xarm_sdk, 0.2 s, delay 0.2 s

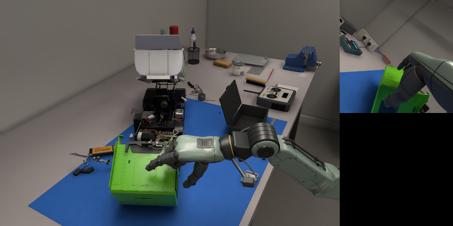R 796 -146 173, 49 -32 -81, 81 -17 56, 68, tips 19 -4 149, 19 116 150, 8 52 90, -14 48 80. Camera 939 462 720, -21 -84 -49, -97 25 -2
arm.set_servo_cartesian([795.9, -145.9, 173.0, 145.3, 9.9, 71.2])
arm.set_gripper_position(505)
arm.move_thumb(19.3, -3.7, 148.7)
arm.move_index(19.5, 115.7, 150.1)
arm.move_middle(7.5, 52.0, 89.6)
arm.move_ring(-13.5, 48.4, 79.6)

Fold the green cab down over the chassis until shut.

arm.set_servo_cartesian([800.7, -146.8, 148.4, 144.9, 9.9, 71.6])
arm.set_gripper_position(500)
arm.move_thumb(19.4, -3.6, 148.7)
arm.move_middle(7.4, 52.2, 89.0)
arm.move_ring(-13.5, 48.2, 79.4)
